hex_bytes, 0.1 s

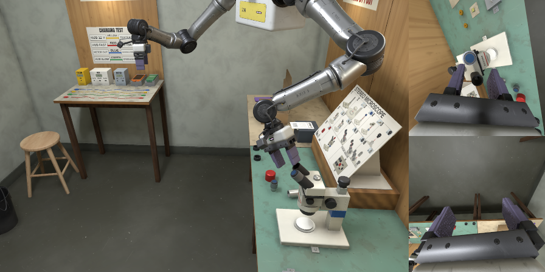R -314 383 1421, -1 100 -1, -3 1 100, 94. L 245 522 761, 39 82 -41, -61 57 55, 47. Base. Camera 1587, -1 49 87, 100 3 0

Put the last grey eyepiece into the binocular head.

8008008008008008000006E68C27BF71886D76779A800800800
